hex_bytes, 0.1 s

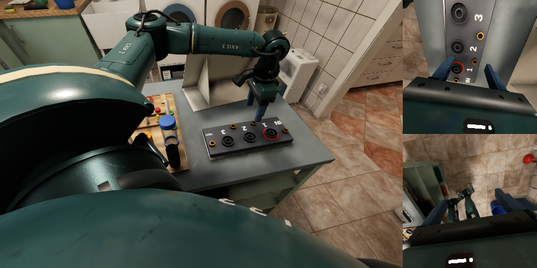R 444 222 -140, 1 100 0, 31 -1 -95, 110. L 179 385 439, 0 100 0, -13 0 99, 72. Base. Head 50 49. Camera 517, 0 76 65, 100 0 0

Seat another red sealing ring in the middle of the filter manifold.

80080080080080080000090A8917C97FB80875958B800800800800800
